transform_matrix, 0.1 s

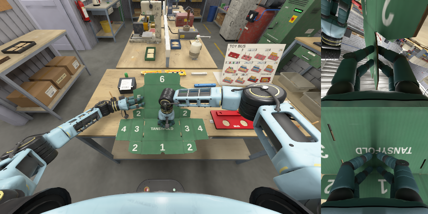R 450 -31 876, -1 0 -100, -1 100 0, 8, tips 19 -12 131, 19 13 131, -19 13 131, -19 -12 131. L 557 111 963, 30 -95 -1, 83 26 -49, 0, tips 18 7 130, 19 -6 130, -19 -7 130, -19 7 130. Base. Head 0 52. Camera 130 2 1442, 62 0 -79, 0 -100 0
right matrix: -1.000 -0.007 -0.008 0.450 -0.007 1.000 -0.004 -0.031 0.008 -0.004 -1.000 0.876; gripper: 0.008; thumb: 0.019 -0.012 0.131; index: 0.019 0.013 0.131; middle: -0.019 0.013 0.131; ring: -0.019 -0.012 0.131
left matrix: -0.471 0.830 0.299 0.557 -0.141 0.264 -0.954 0.111 -0.871 -0.491 -0.008 0.963; gripper: 0.000; thumb: 0.018 0.007 0.130; index: 0.019 -0.006 0.130; middle: -0.019 -0.007 0.130; ring: -0.019 0.007 0.130
base: 0.000 0.000 0.000
head: -0.002 0.902

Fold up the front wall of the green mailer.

right matrix: -1.000 -0.012 0.000 0.451 -0.012 1.000 0.000 -0.030 0.000 0.000 -1.000 0.861; middle: -0.019 0.013 0.132
left matrix: -0.470 0.831 0.299 0.557 -0.137 0.266 -0.954 0.111 -0.872 -0.489 -0.011 0.963; thumb: 0.019 -0.003 0.125; index: 0.019 0.017 0.116; middle: -0.019 0.018 0.115; ring: -0.019 -0.016 0.116
head: -0.003 0.902
